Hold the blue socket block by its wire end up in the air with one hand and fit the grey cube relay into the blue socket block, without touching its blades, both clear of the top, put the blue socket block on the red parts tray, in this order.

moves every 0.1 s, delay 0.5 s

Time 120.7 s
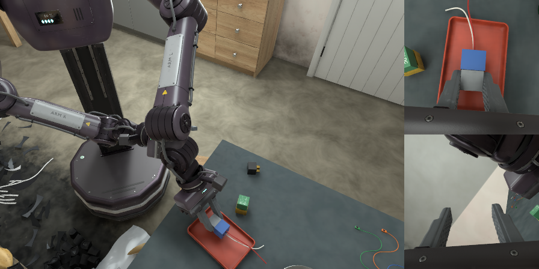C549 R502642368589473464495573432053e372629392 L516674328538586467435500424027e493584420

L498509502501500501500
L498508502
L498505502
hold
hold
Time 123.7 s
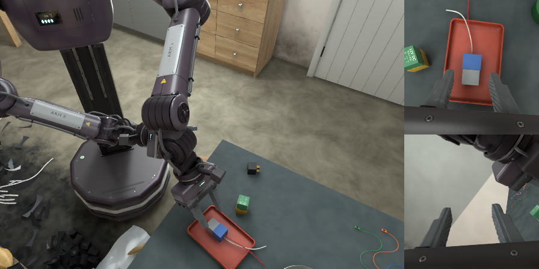C549 R502642368589473464495573432053e372629392 L514666329537587467434500425046e496578422

hold
hold
hold
L499500501
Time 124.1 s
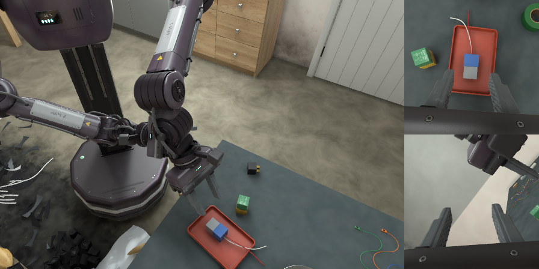C549 R502642368589473464495573432053e372629392 L512655331537587468434500425046e498572424

hold
hold
hold
hold
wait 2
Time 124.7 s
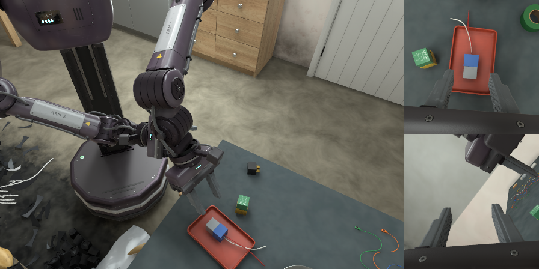C549 R502642368589473464495573432053e372629392 L512655331537587468434500425046e497572424

hold
hold
hold
hold
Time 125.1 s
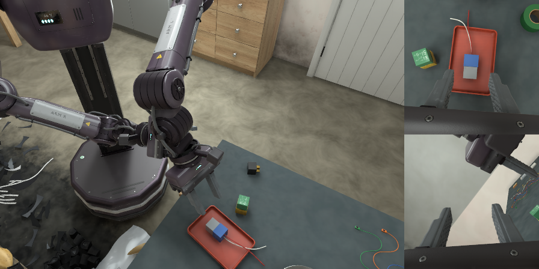C549 R502642368589473464495573432053e372629392 L512655331537587468434500425046e497572424

hold
hold
hold
hold
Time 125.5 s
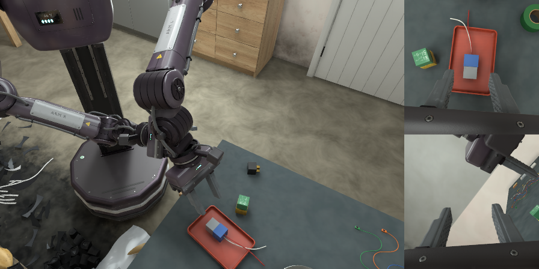C549 R502642368589473464495573432053e372629392 L512655331537587468434500425046e497572424

done
